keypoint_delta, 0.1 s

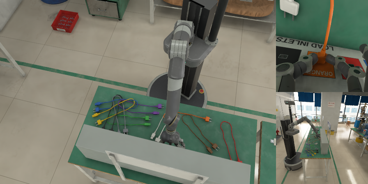R 121 1602 469, -2 92 -38, 100 -2 -8, 15, tips 0 -21 174, 30 94 176, 0 18 177, -30 94 176. Base. Camera 2471, -4 87 49, 100 5 0

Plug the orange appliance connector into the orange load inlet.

R497500488516499498485499501t500531485i500500501m500455472r500500501 B500500500
